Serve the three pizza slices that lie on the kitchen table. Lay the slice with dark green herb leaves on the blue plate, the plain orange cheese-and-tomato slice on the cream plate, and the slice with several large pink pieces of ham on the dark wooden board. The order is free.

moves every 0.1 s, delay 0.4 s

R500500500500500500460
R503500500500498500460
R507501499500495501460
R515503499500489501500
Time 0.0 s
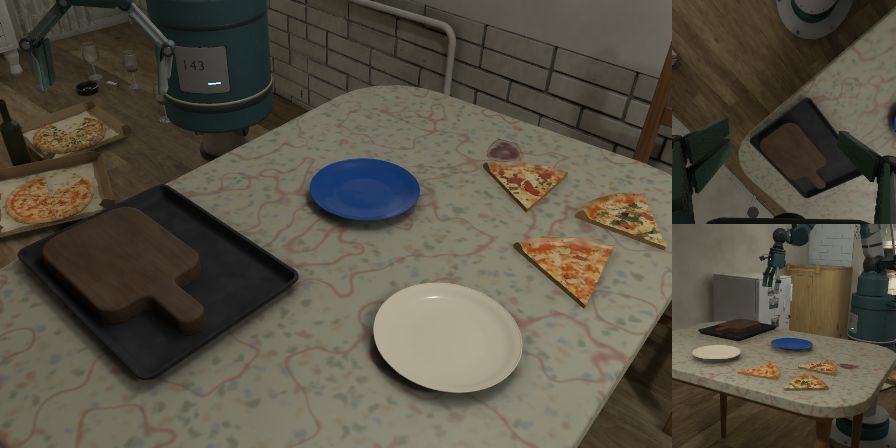C537 R409608478491599488599510509164e420424595

R525505498500483502460
R533506497499478503460
R537508496499475503460
R538508496500473503460
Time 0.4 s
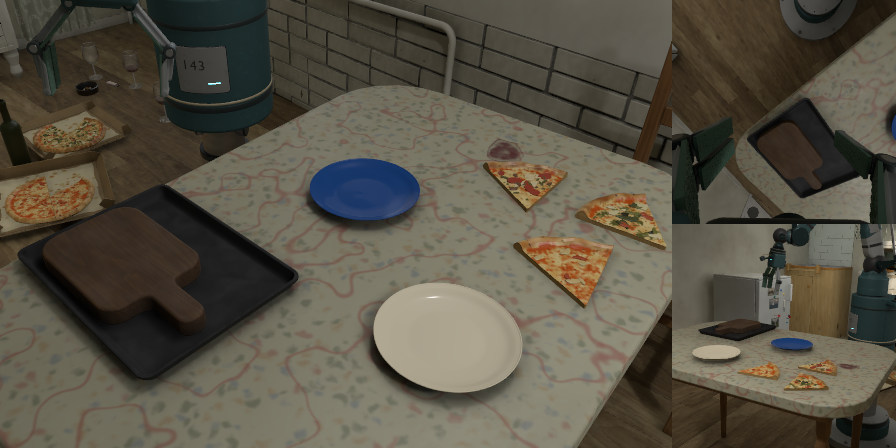C537 R411609478491599488598511515147e421424595

R540508495500473503460
R540507496500473503460
R539508496499473503460
R539508496499473503460
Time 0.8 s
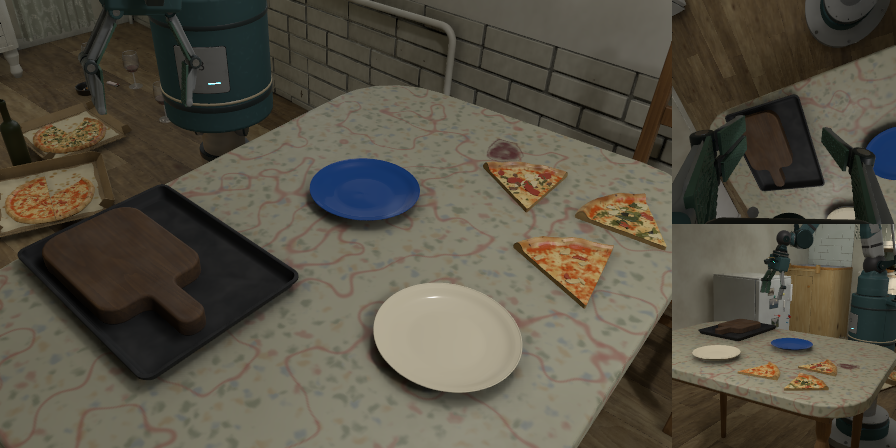C537 R426612477490598484586517548119e424425592

R540508496500472504460
R540507496500472505460
R539508496499473504467
R539508496500473504500
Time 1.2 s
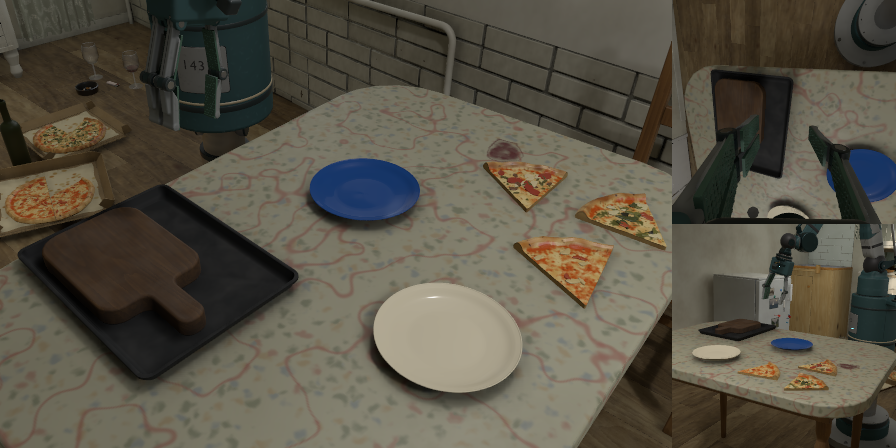C537 R444615475490597479558523579084e430426588

R540508496500473505500
R540508495499473506500
R539508496499473506500
R539507496500474506500
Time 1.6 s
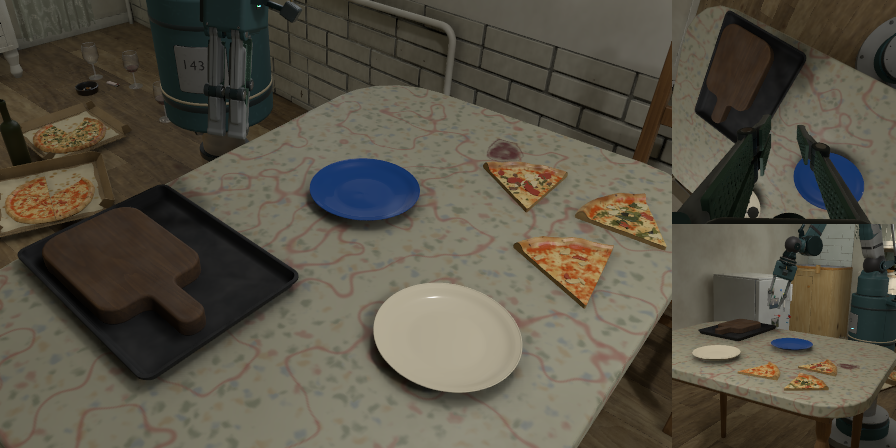C537 R462619473491596474518527595044e437428584

R540507496500474507500
R540508496499473507500
R539508496499473507500
R539508495499474508500
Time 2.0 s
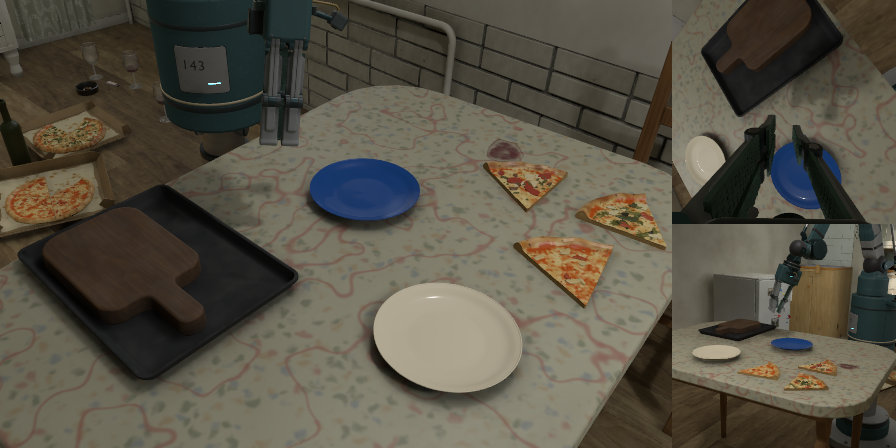C537 R479622471492595470475527593029e445431579

R540508496499474508500
R539508496499474508500
R539507496499474508500
R540507496499475509500
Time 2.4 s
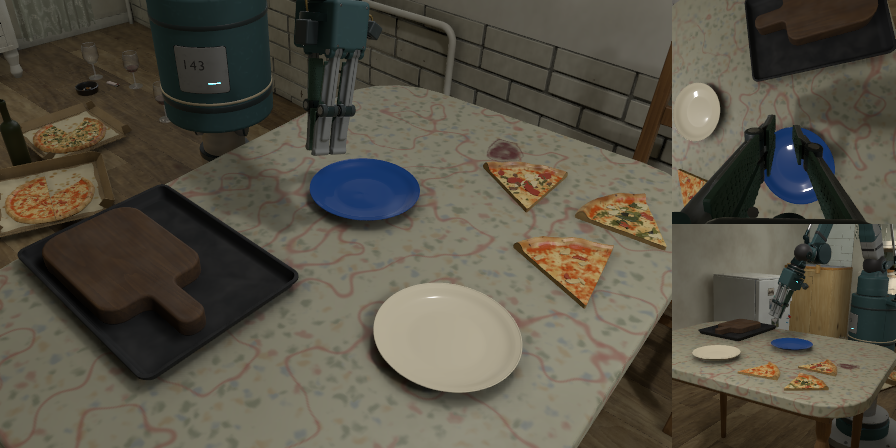C537 R497625469492594465437522574029e455435575

R539507496499475509500
R539508496499474510500
R539508496499474510500
R540508496499475510500
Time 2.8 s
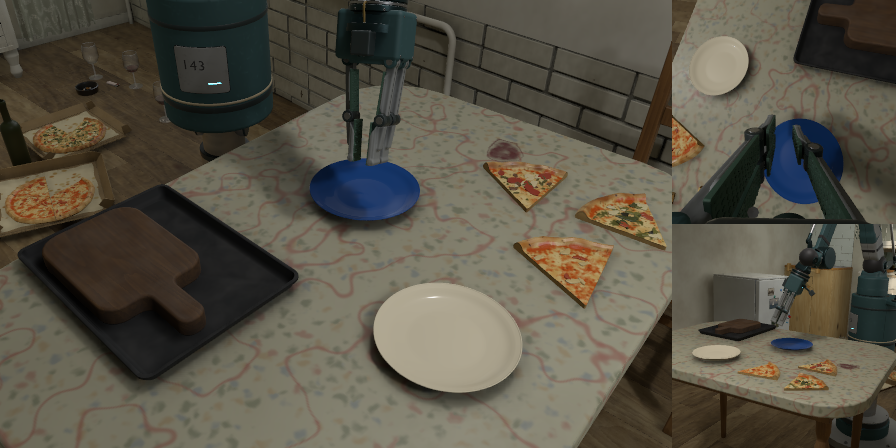C537 R515629468493592461410511543029e465439571

R539508496499475510500
R539508496498475511500
R539507496498476511500
R540508497498476511500
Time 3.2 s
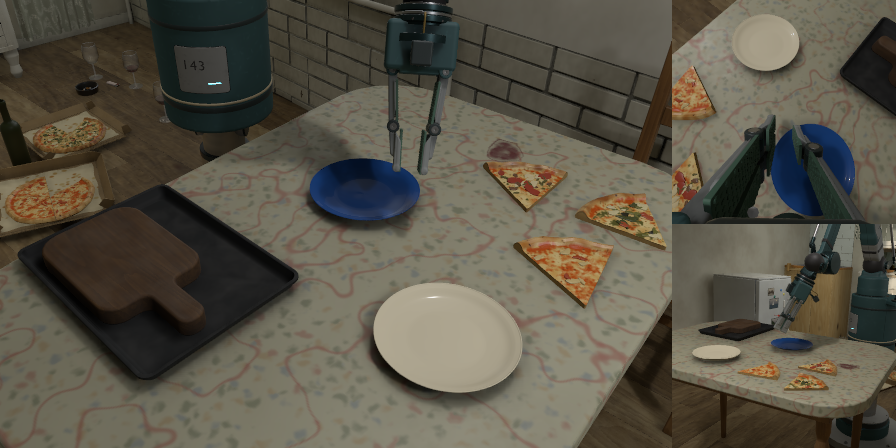C537 R532632466493590457400495504029e475445569

R539508497498475512500
R539508496499475512500
R539507496499476512500
R540507496498476512500
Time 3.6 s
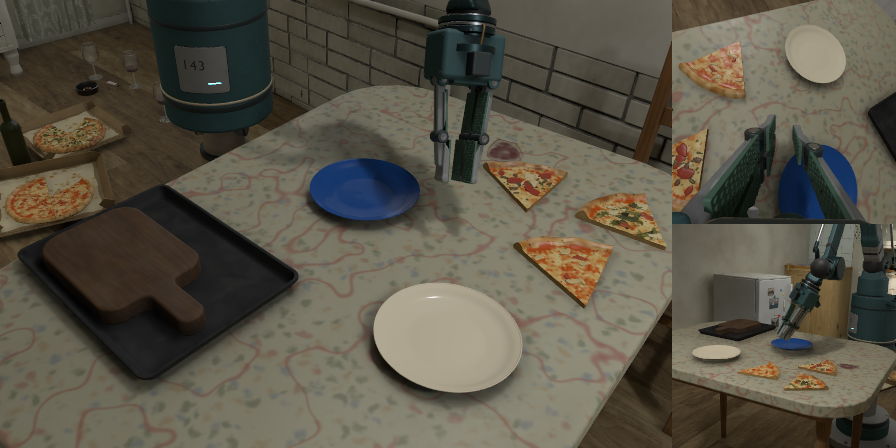C537 R550636464494588453408477468029e486451567

R540508496498476513500
R539508496498476513500
R540508497498476513500
R536507497497478513500
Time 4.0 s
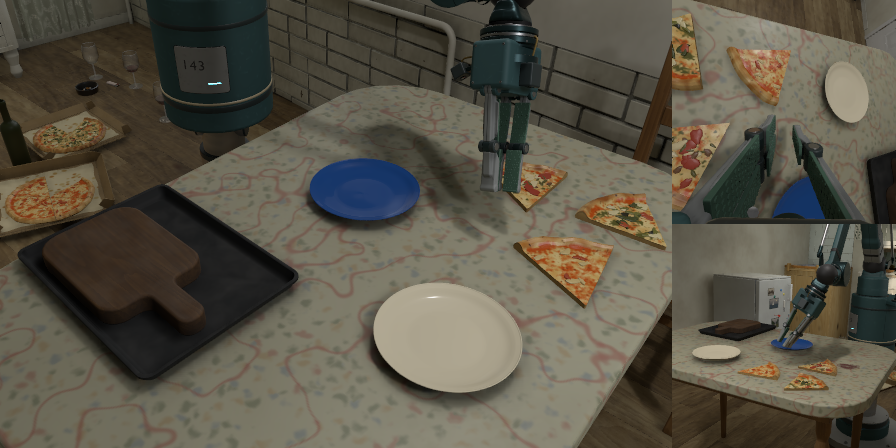C537 R565639462494586450430461441029e496458565

R533506496498480512500
R525504497498485508500
R516503498499490505500
R509502500499495502500
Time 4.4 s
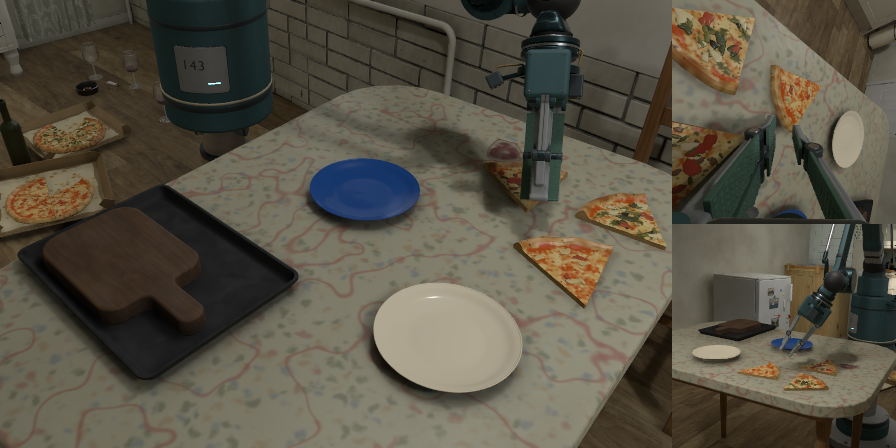C537 R585643460495584446470447421029e506466565

hold
hold
hold
R499502499
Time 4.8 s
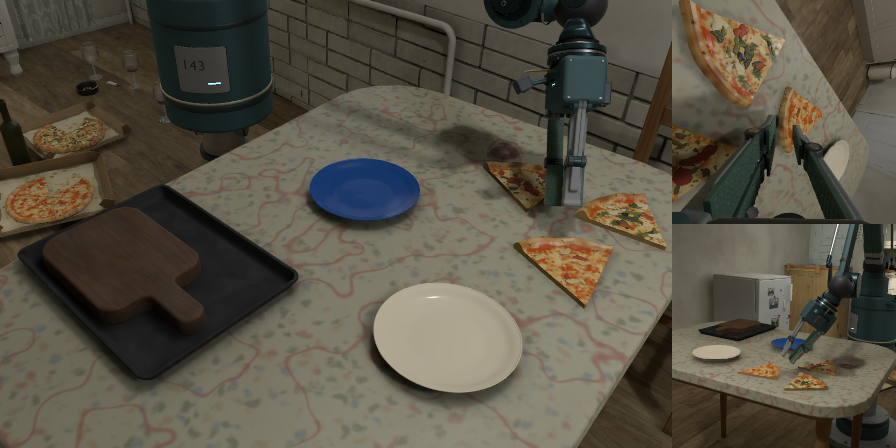C537 R595645459495582443494443418029e513472565

R497511494500499500500
R496520490
R497523490
R499519492
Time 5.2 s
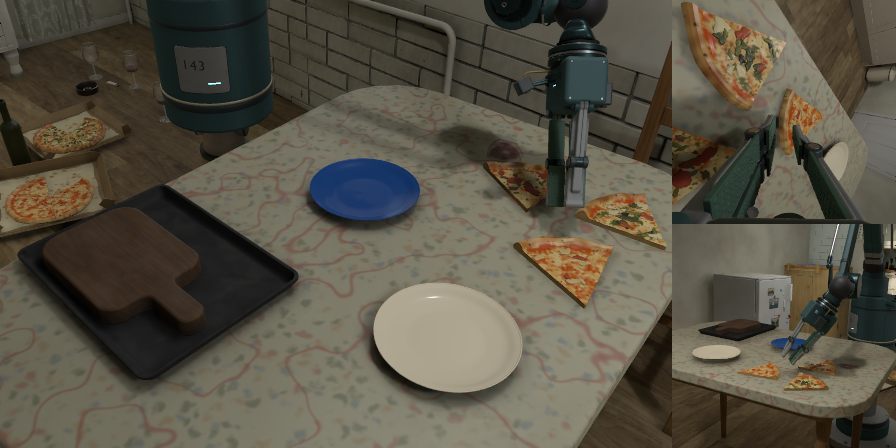C537 R595645459496582443494443418029e513472565

R500514494
R500509497
R500505498
R500506497
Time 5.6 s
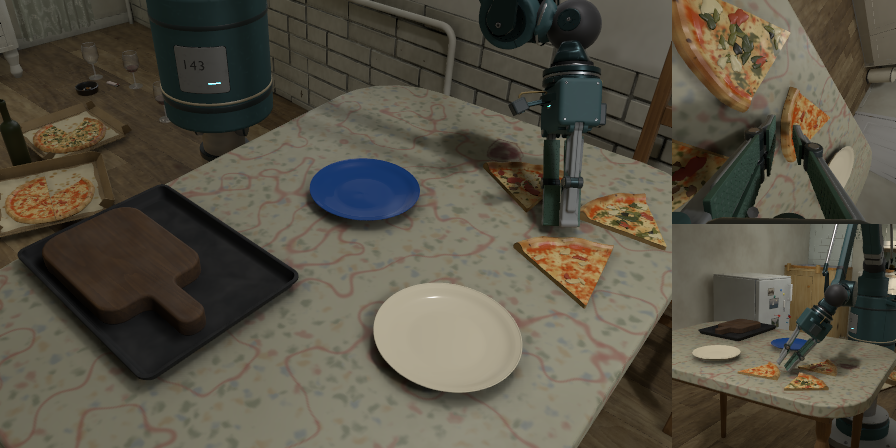C537 R594653455496582442495442418029e515477561

hold
hold
hold
R499503493
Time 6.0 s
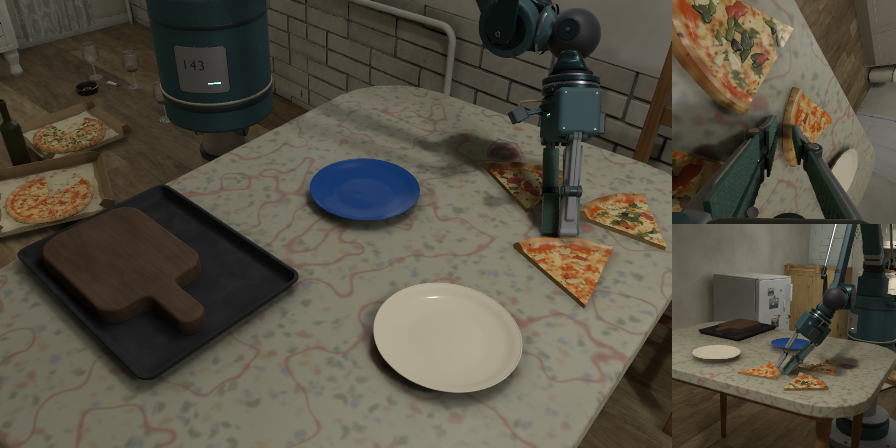C537 R594656455496582443495443418028e517480559

R499502489499500500496
R498503487
R498504488499501500485
R499505491
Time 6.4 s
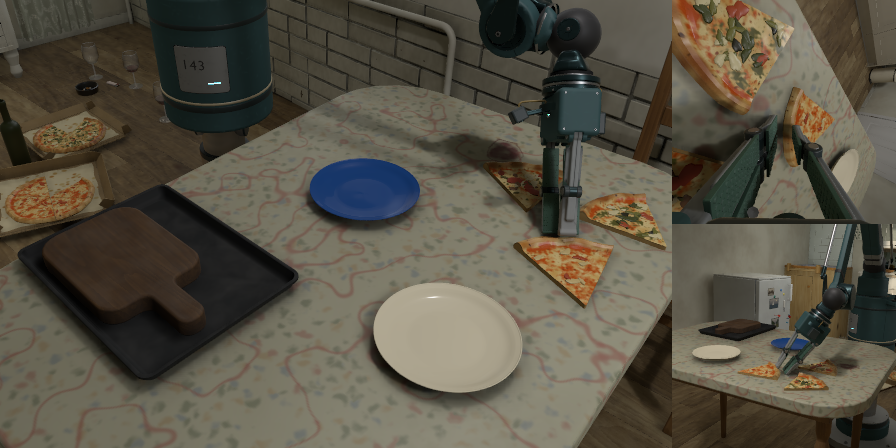C537 R594656455496582443495443418028e517480559

R500504498499500500493
R500504502
R501504502499500500497
R501504501
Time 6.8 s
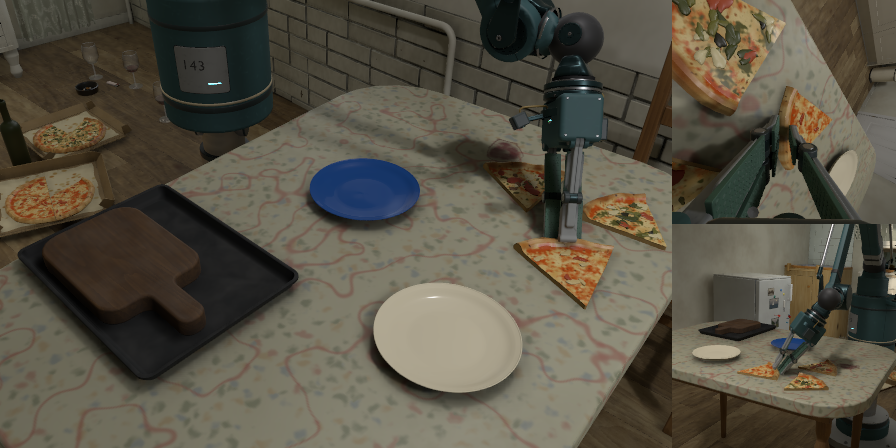C537 R593656450496582444494443418014e516481557

hold
hold
hold
hold
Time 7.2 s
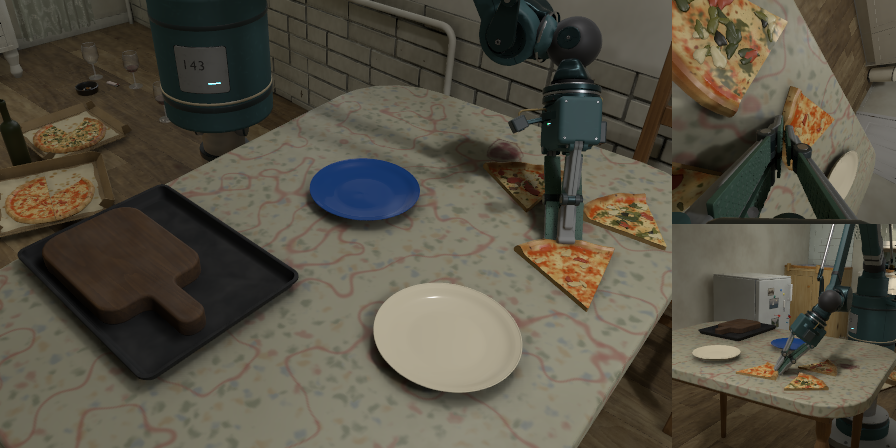C537 R594657451496582442494442419003e517482557

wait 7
R500502500501500500495
hold
hold
hold
hold
hold
R500498499
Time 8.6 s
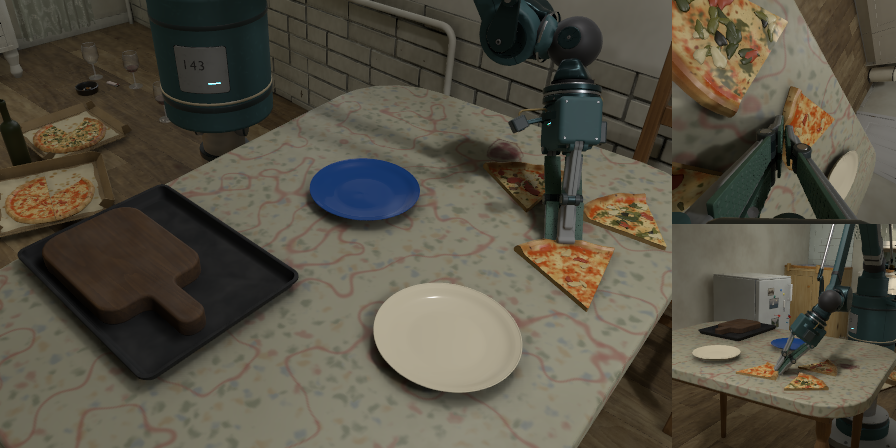C537 R594657451496582443494443418003e517482557

R500494499
R500484498
R500472497499500500500
R499462495497500500500
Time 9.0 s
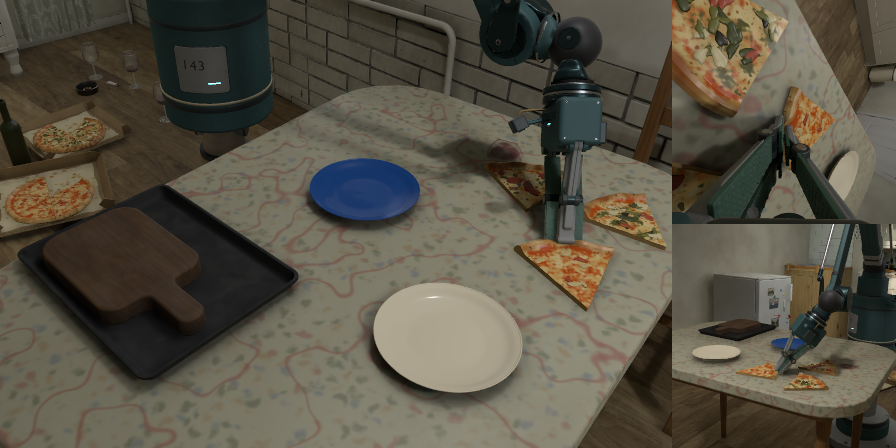C537 R594658451496582443494443418000e517482557

R499456493494500500500
R499452490492500500500
R500452489491499501500
R500455489492499501500
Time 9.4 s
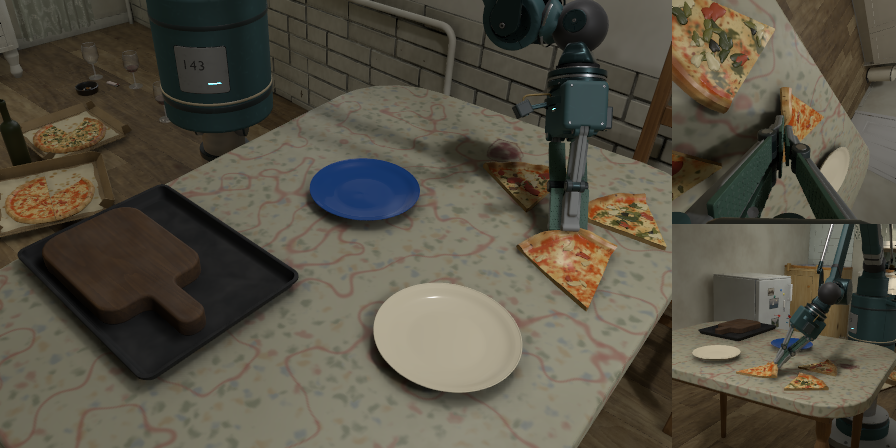C537 R594650450496582443494443418000e514478558

R500460490492500500500
R499470492493500500500
R500480494495500500500
R499489497496500500500
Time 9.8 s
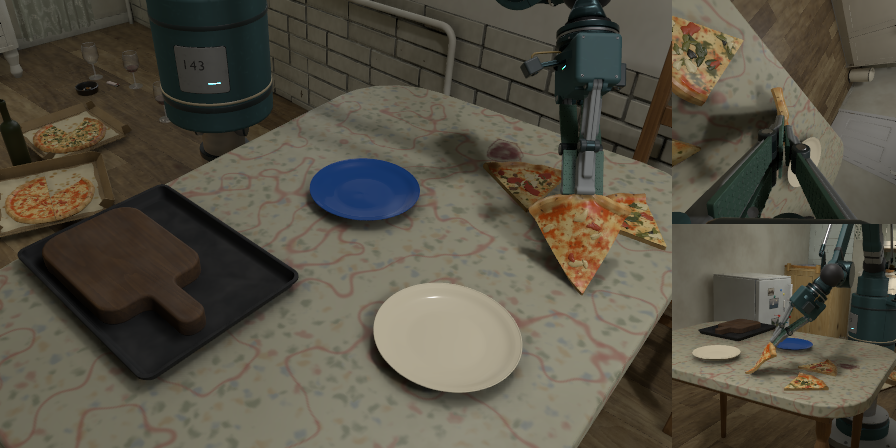C537 R593628445495576435495435424000e508468564

hold
hold
hold
R496500495
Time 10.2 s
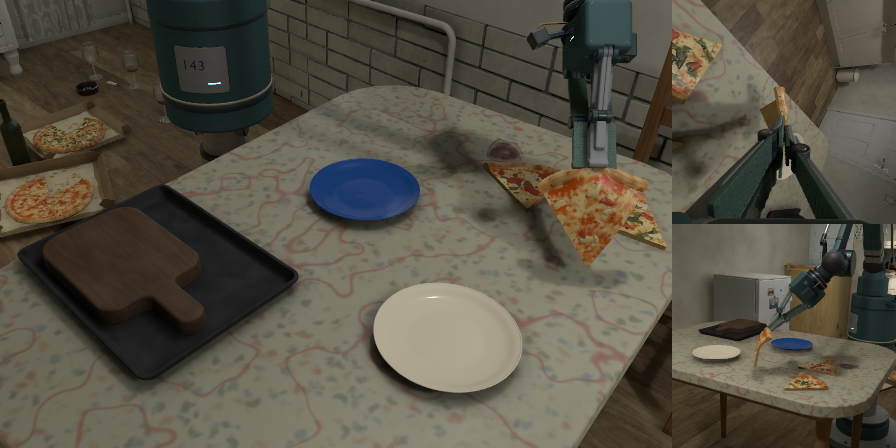C537 R593616442495572431495431428000e503462568

R491500489
R483500480499499500500
R476499472499498500500
R470499464499498500500
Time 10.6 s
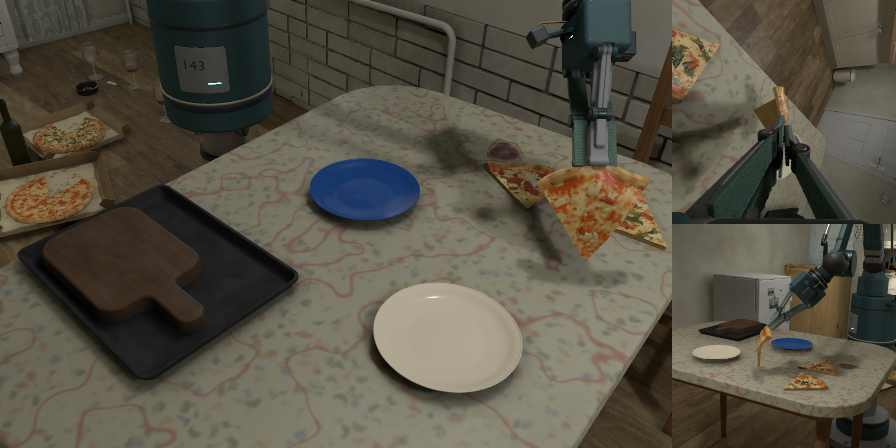C537 R593615442495571429495429429000e503462568

R467499461499498500500
R466499460498498500500
R465499460498498500500
R465499460498498500500
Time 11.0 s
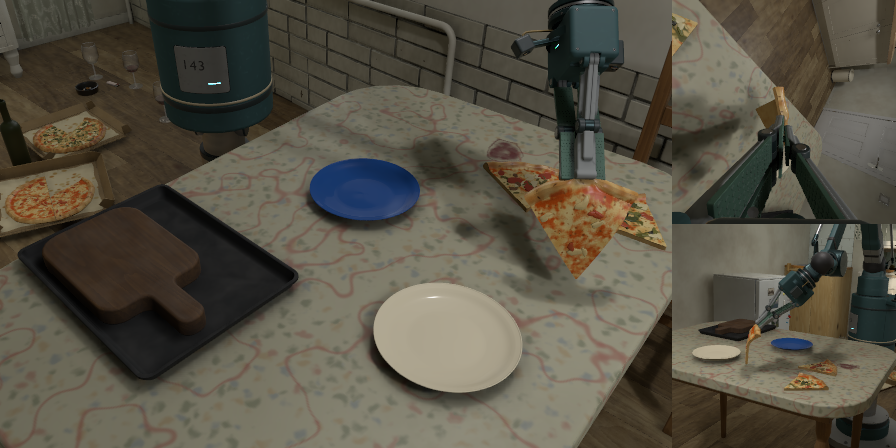C537 R584615431496570429497429430000e500461564

R465499459498498500500
R466499460498498500500
R466499460499498500500
R466499461499498500500
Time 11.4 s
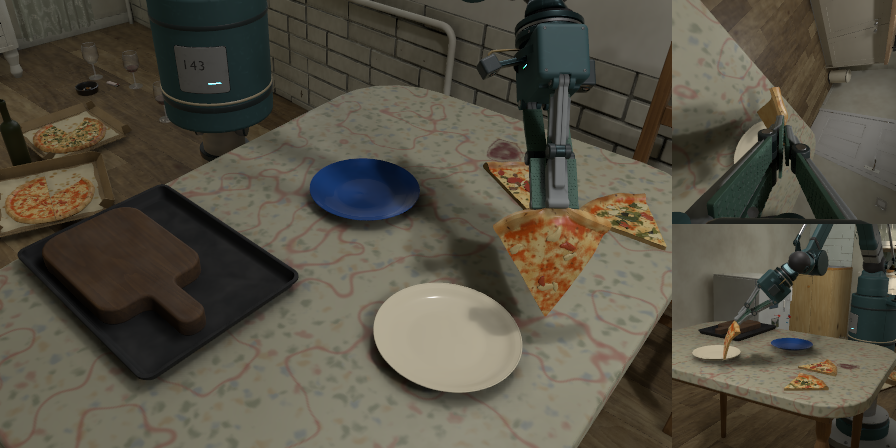C537 R569615413498569428499428431000e492462556

R466499461498498500500
R468499464498498500500
R473499468498498500500
R482499477
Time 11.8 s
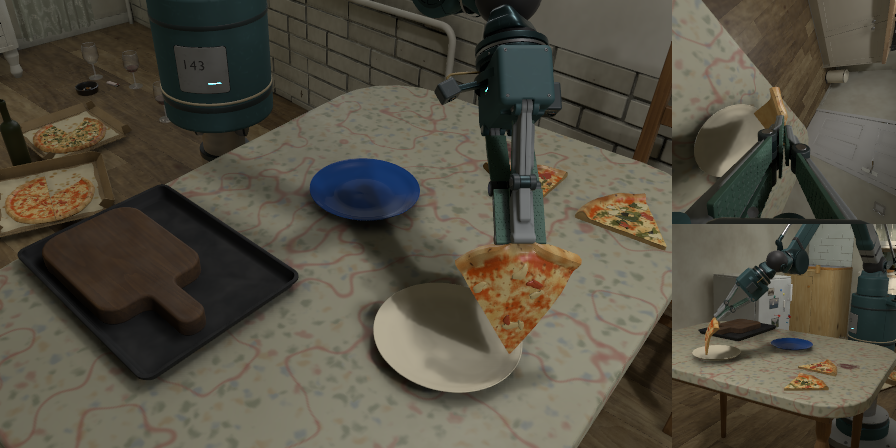C537 R553615395501569427501427431000e484463547

R489500487
R495499495
hold
R501500501
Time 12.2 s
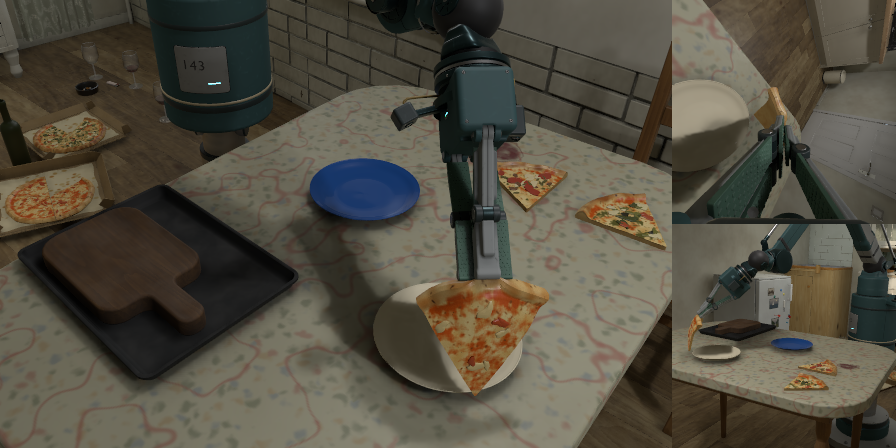C537 R540615380503568426503426432000e477465540

hold
hold
R500499500
R500499500
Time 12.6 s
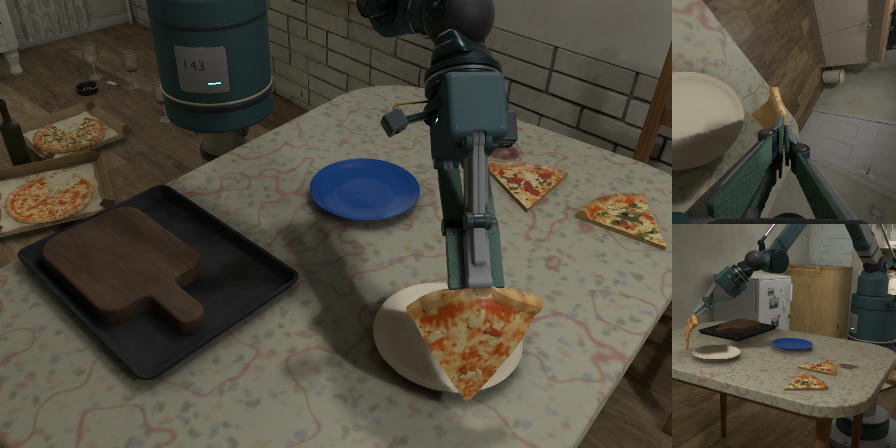C537 R538615378503567426503426433000e476466538

hold
hold
hold
hold
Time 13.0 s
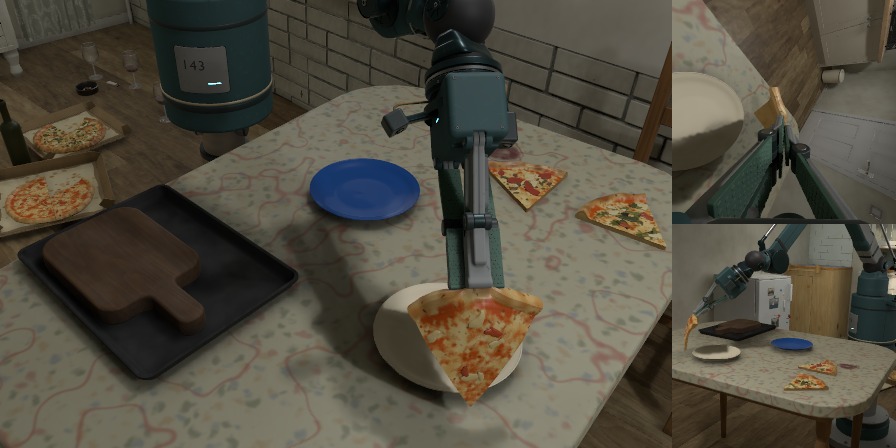C537 R538615378503567426503426433000e476466538

R500508506
R500515513500499500500
R499516521
R498514528
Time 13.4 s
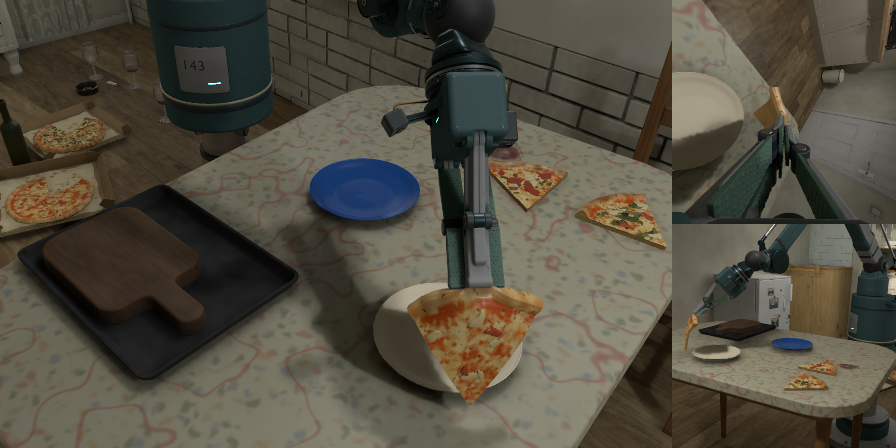C537 R538615378503567426503426433000e476466538

R499515532
R499517532
R499520531
R499523528
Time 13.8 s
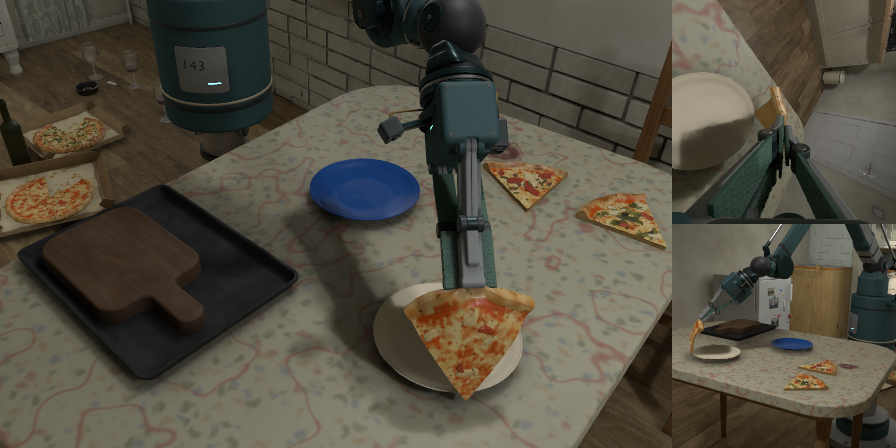C537 R538620385503566425503425434000e477466539

R499527525
R499530524
R499531522
R500530518
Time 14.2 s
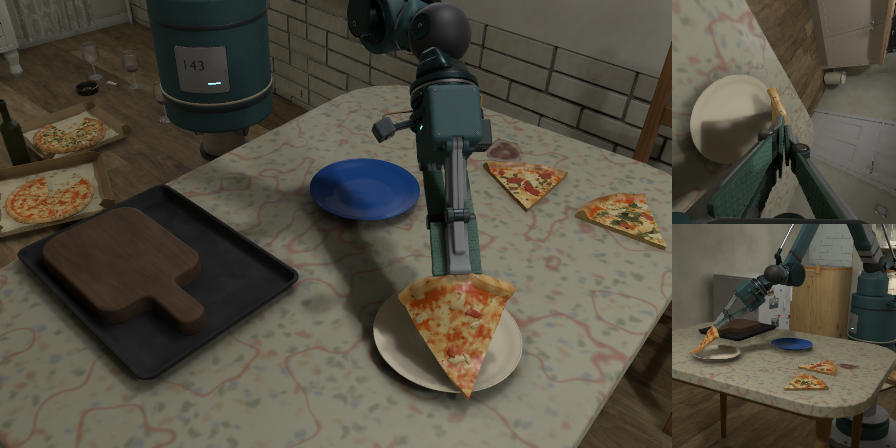C537 R537629399504566425503425434000e479465541

R500528515
R499525512
R499519508
R500513506502501500520
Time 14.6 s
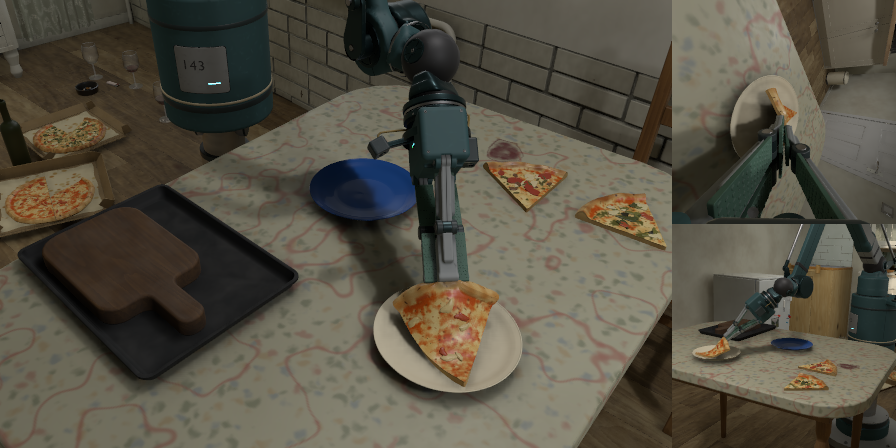C537 R537642409504566425503424435000e484470539

R501507503
hold
hold
hold
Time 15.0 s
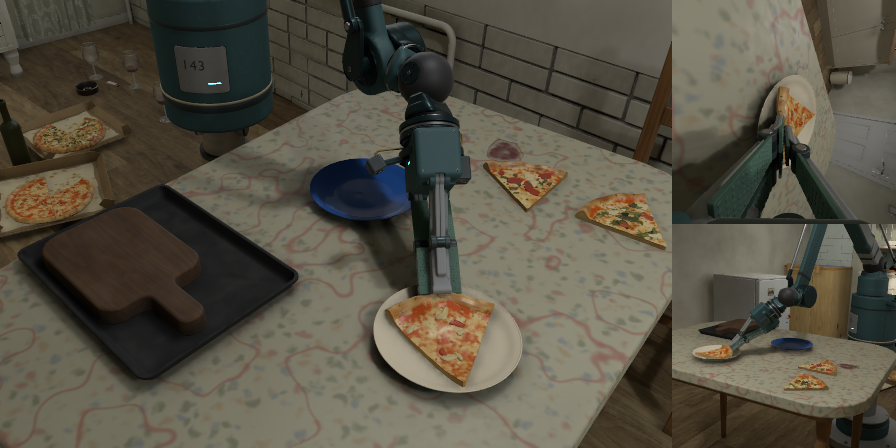C537 R537651414503566425503425434000e488476536

hold
hold
hold
hold
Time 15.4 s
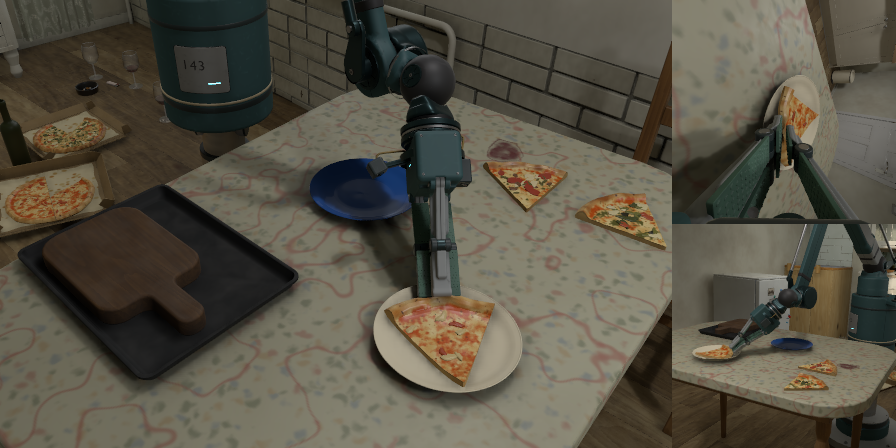C537 R537652414503567426502426433015e489477536

hold
R500501500
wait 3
R500493502
R500485503500500500508
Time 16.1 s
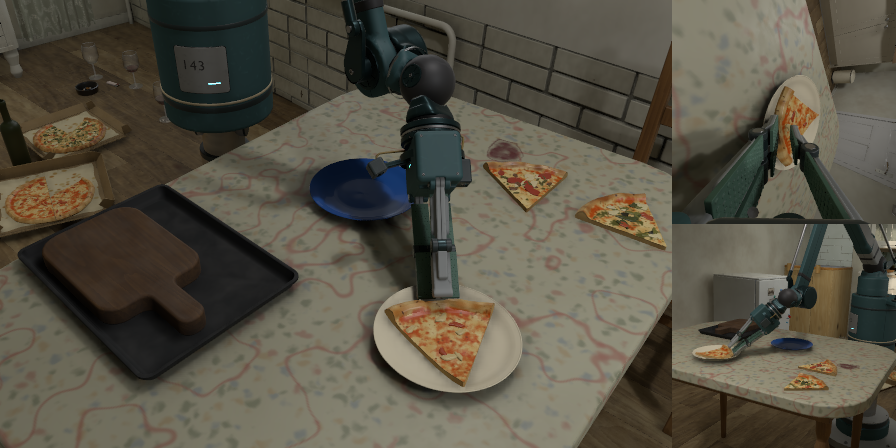C537 R537653414503567426502426433020e489477536

R500477501
R500474498
R499476499
R500484499
R500492499
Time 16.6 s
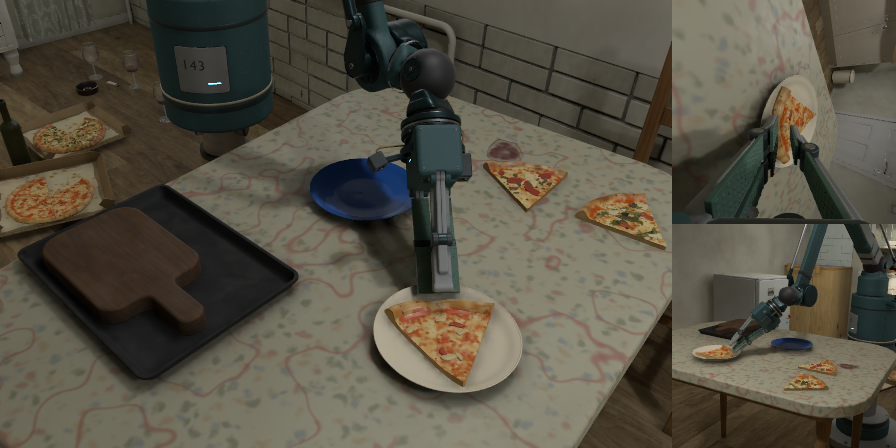C537 R537649415503567426502426433020e488474538

hold
hold
hold
R505500504500499500500
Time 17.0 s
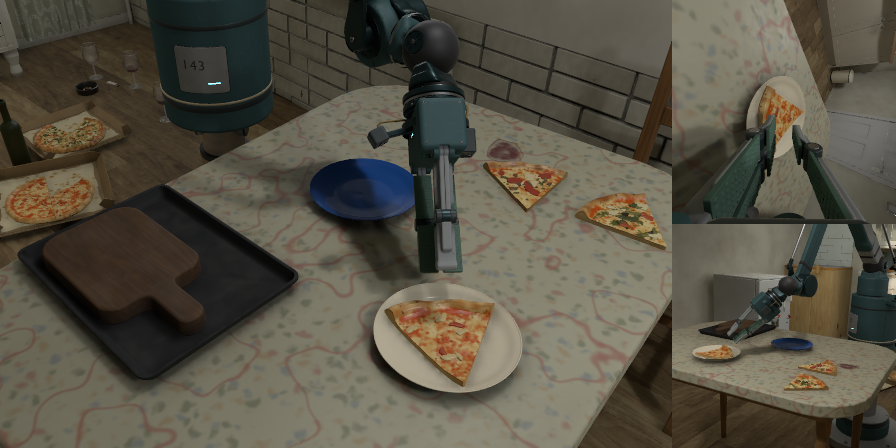C537 R537639415503568426502426432028e484467543

R511501509501498500500
R519501518502498500500
R527502526502497500500
R534502532502496501500
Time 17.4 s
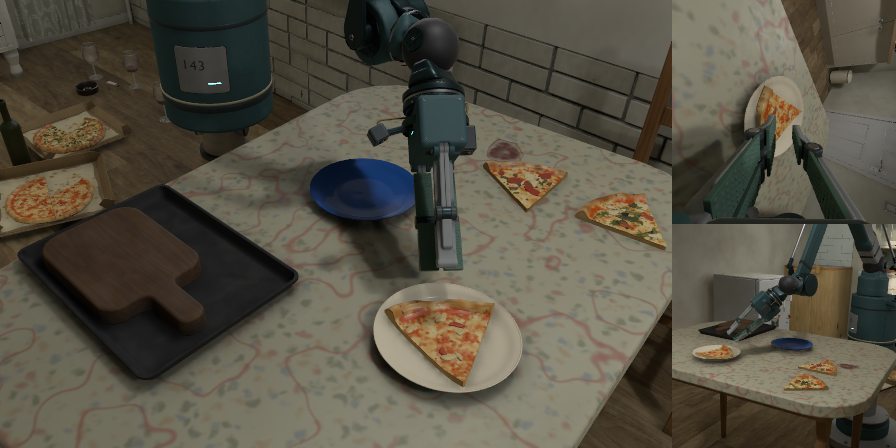C537 R537639414503567426502426433028e484467543

R538502534503495501500
R540502536504495500500
R539503536504495500500
R539503536504494500500
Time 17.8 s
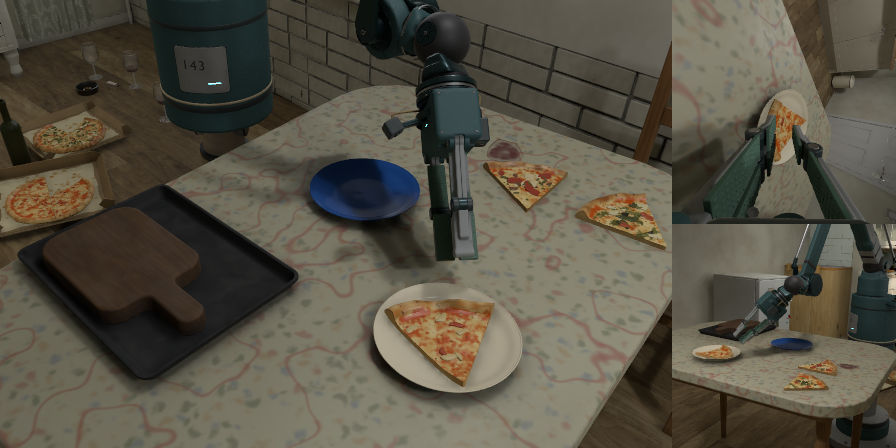C537 R545639422505569427505427432028e487466546

R539502536504494500500
R540502536504495500500
R540503536504495500500
R539503536504495500500
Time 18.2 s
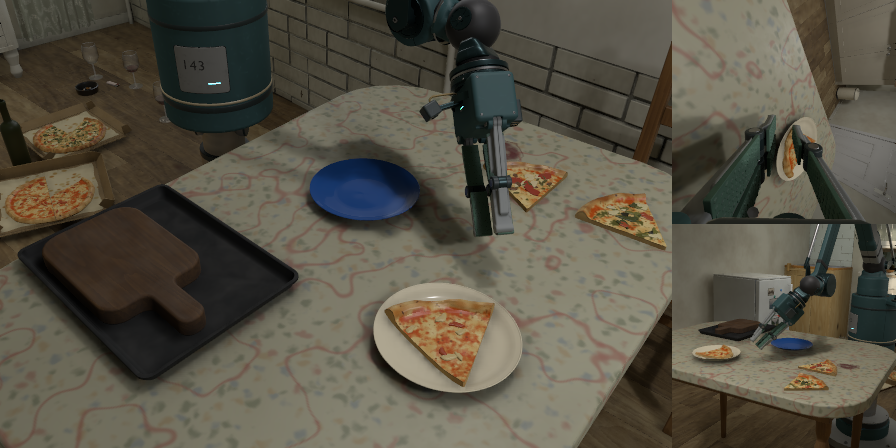C537 R562640438510572431511430429028e495465554

R539503536504494500500
R539503536504494500500
R539502536505494500500
R540502536504495501500
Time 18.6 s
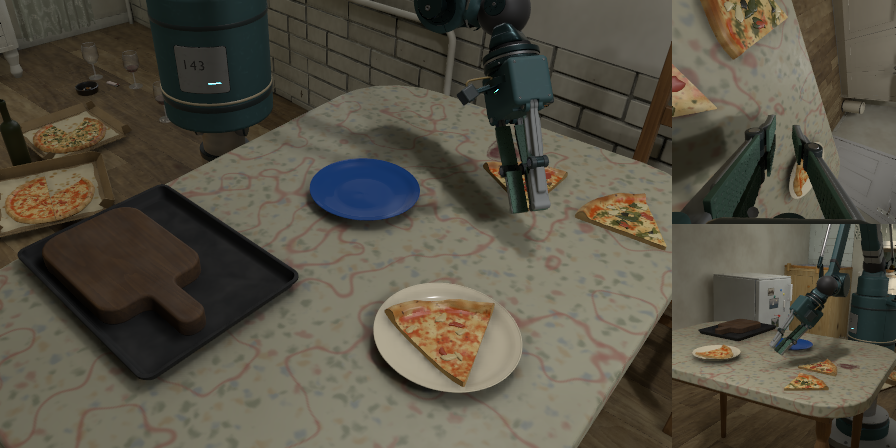C537 R580641454514575435517434427028e502464562

R539503535504495501500
R536503533504495500500
R530502528503495500500
R522501520502496500500
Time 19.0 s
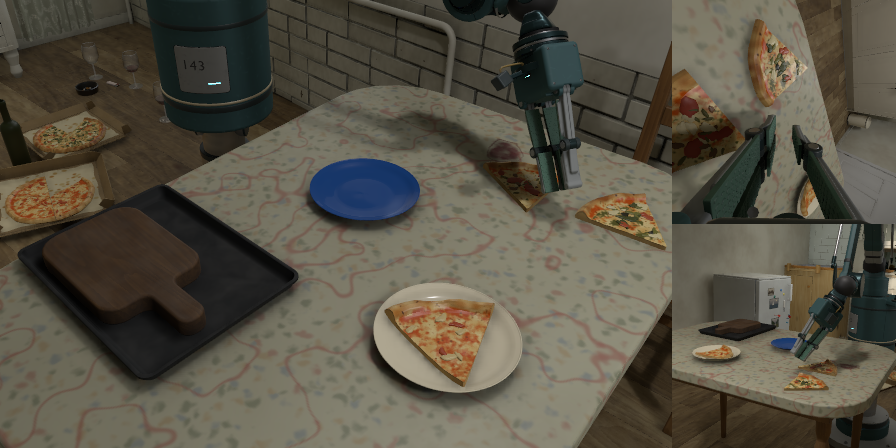C537 R598642470518578441523438425028e508464570

R513501512502498499500
R505500505
hold
hold
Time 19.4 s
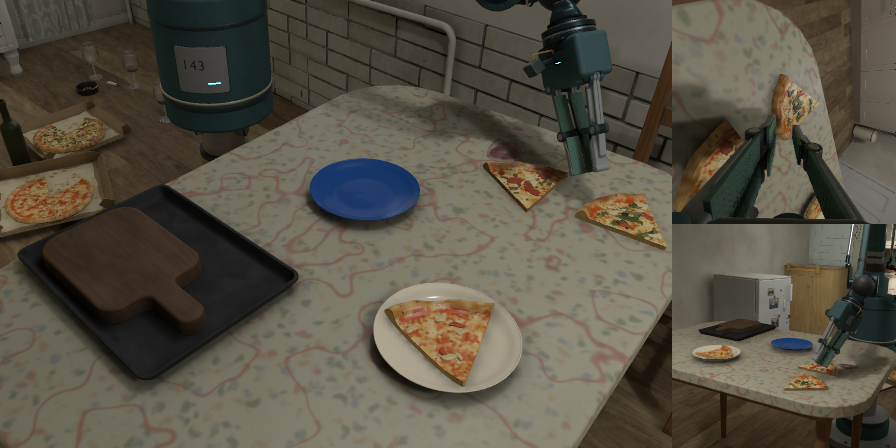C537 R613643485520581445529442424028e514466576

hold
R500500500
hold
R501507497
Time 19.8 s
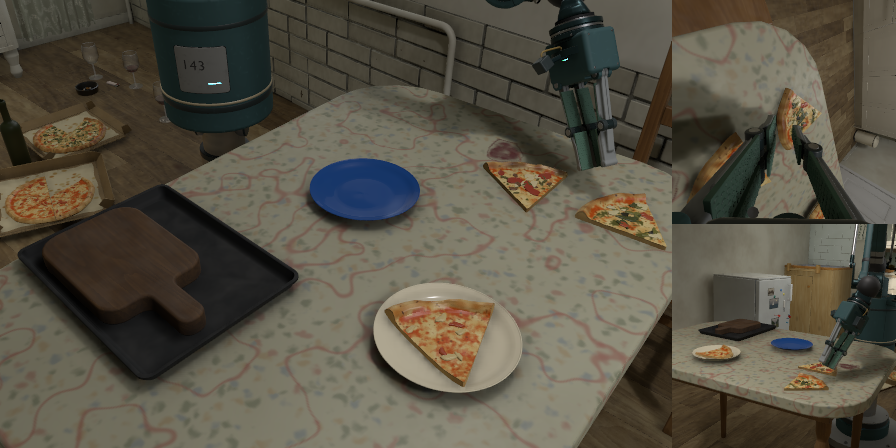C537 R617644488521582446530443424028e515466578

R503519493
R504526490
R504524490
R503517491
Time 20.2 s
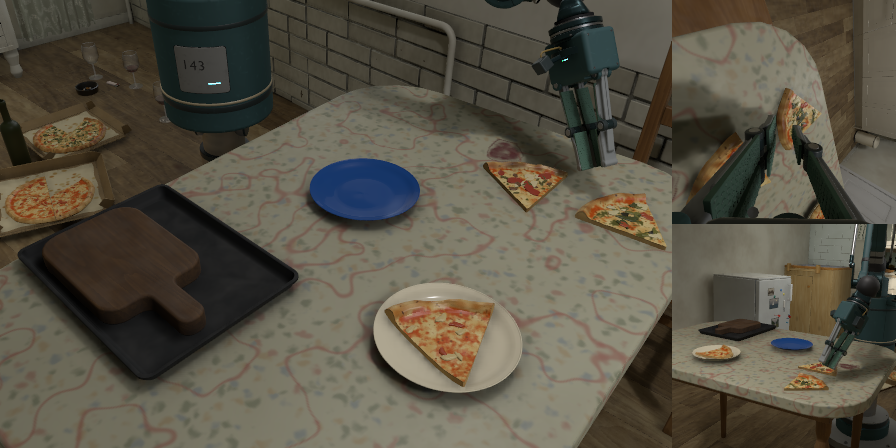C537 R617644488521582447530443424028e515466578

R503511491
R503505491500500500496
R505504490
R504505491500499500486
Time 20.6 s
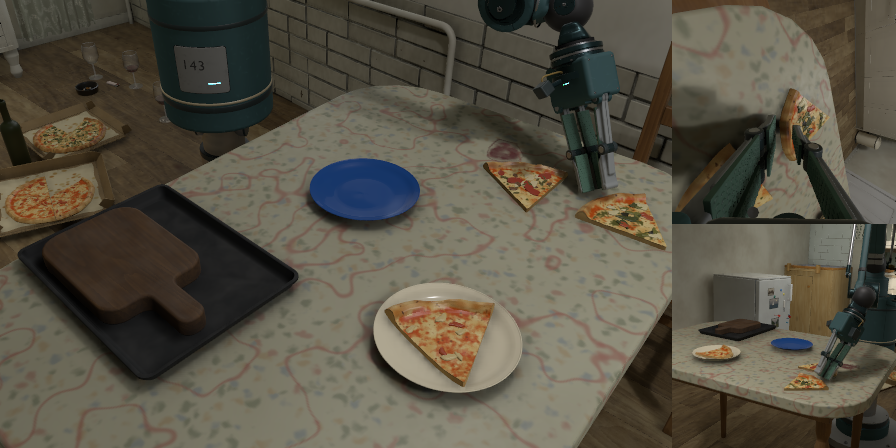C537 R619654484521582447530442424028e520474573

R502506495
R501508498499500499481
R501510499
R501509498499500500472
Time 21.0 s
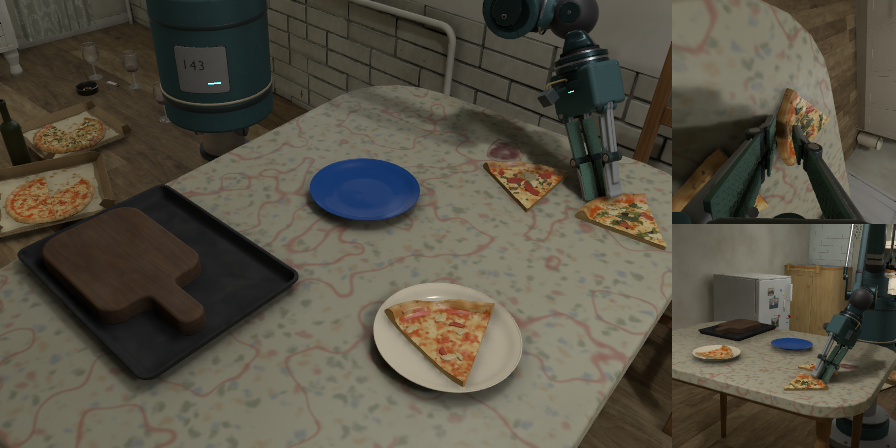C537 R620655480521582447530443424028e522476571

R502508496
hold
hold
hold
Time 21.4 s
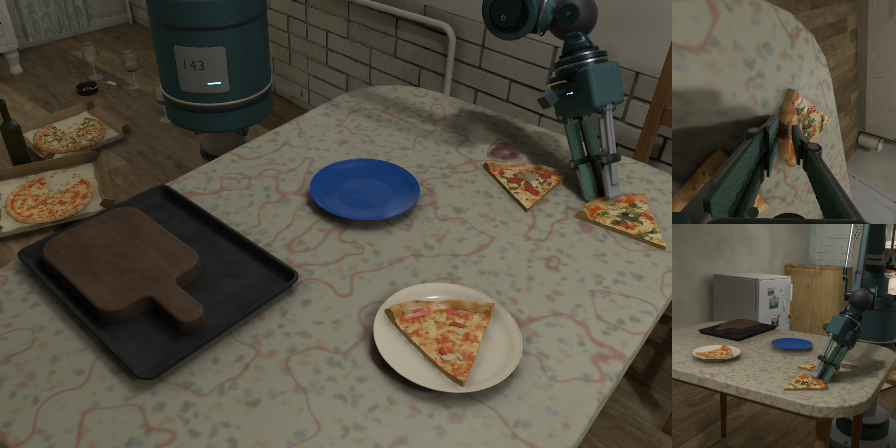C537 R620656481521582448531443423023e522477571

hold
R500499499
R500494499
R501484498
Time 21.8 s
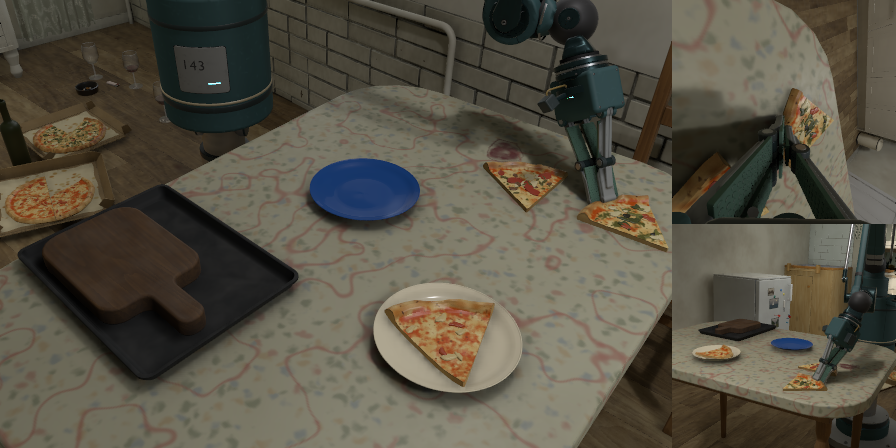C537 R620658480521582447531443424000e522478570

R502472497499500499500
R502463495497500499500
R503456493494500498500
R503452492493500497500
R504451491492500496500
